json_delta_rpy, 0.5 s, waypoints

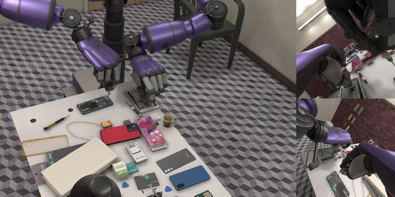R 622 -311 117, 10 3 -99, 85 51 10, 0, tips 28 71 217, 42 92 220, 10 90 219, -18 75 98, -39 73 89. L 764 -168 59, 62 -6 -78, -78 7 -62, 12, tips 29 -54 196, 30 -110 198, 11 -76 130, -17 -70 116, -37 -69 104. Camera 1810 -852 1126, -65 42 -64, 48 87 8

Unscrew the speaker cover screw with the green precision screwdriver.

{"right": {"position": {"x": 1.7, "y": 3.9, "z": -0.3}, "rotation": {"roll": -0.6, "pitch": -0.4, "yaw": -31.6}, "thumb": {"thumb_x": -0.2, "thumb_y": 8.5, "thumb_z": -2.6}, "index": {"index_x": -1.9, "index_y": -6.5, "index_z": -2.3}, "middle": {"middle_x": 0.0, "middle_y": -3.5, "middle_z": -1.6}, "ring": {"ring_x": -0.7, "ring_y": -0.1, "ring_z": -0.1}, "little": {"little_x": 0.9, "little_y": 0.0, "little_z": 0.2}}, "left": {"position": {"x": 0.0, "y": -0.2, "z": 0.0}, "thumb": {"thumb_x": 0.2, "thumb_y": 0.4, "thumb_z": 0.0}, "index": {"index_x": -0.1, "index_y": 0.4, "index_z": -0.1}, "middle": {"middle_x": -0.1, "middle_y": -0.2, "middle_z": 0.4}, "ring": {"ring_x": -0.1, "ring_y": -0.1, "ring_z": 0.2}, "little": {"little_x": -0.2, "little_y": 0.2, "little_z": -0.7}}}
